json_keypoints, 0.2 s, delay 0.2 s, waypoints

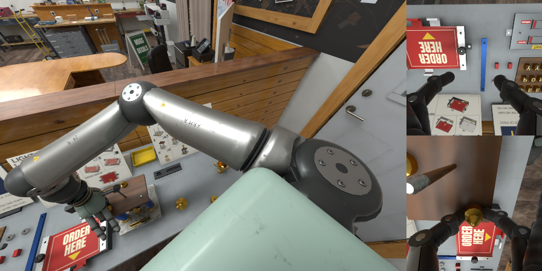R 456 157 196, -1 1 -100, -99 13 1, 21, tips 0 -21 145, 23 90 139, 0 18 146, -23 90 140. L 514 499 262, -1 0 -100, 33 94 0, 55, tips 0 37 144, 23 -102 129, 0 -36 147, -23 -103 129. Base. Camera 117 -46 787, 51 -42 -75, -63 -77 0
{"right": {"points": [457.0, 156.4, 315.6, 476.5, 154.5, 195.4, 435.6, 159.6, 195.8], "thumb": [0.0, -21.0, 144.6], "index": [23.0, 90.3, 139.1], "middle": [0.0, 17.9, 146.4], "ring": [-23.0, 89.5, 139.5]}, "left": {"points": [514.4, 499.3, 382.0, 526.4, 534.6, 261.9, 501.3, 463.6, 262.2], "thumb": [0.0, 37.3, 144.5], "index": [23.0, -102.1, 129.3], "middle": [0.0, -35.8, 146.7], "ring": [-23.0, -103.0, 128.6]}, "base": [0.0, 0.0, 0.000]}

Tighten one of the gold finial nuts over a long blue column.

{"right": {"points": [457.2, 157.6, 315.8, 462.5, 146.3, 195.7, 449.4, 169.5, 195.9], "thumb": [0.0, -10.9, 141.3], "index": [23.0, 87.3, 141.1], "middle": [0.0, 2.3, 140.9], "ring": [-23.0, 83.6, 142.6]}, "left": {"points": [513.8, 499.3, 382.2, 525.8, 534.9, 262.1, 500.6, 463.5, 262.3], "thumb": [0.0, 37.7, 144.5], "index": [23.0, -101.4, 129.8], "middle": [0.0, -36.3, 146.7], "ring": [-23.0, -102.4, 128.9]}, "base": [0.2, -0.3, 0.001]}
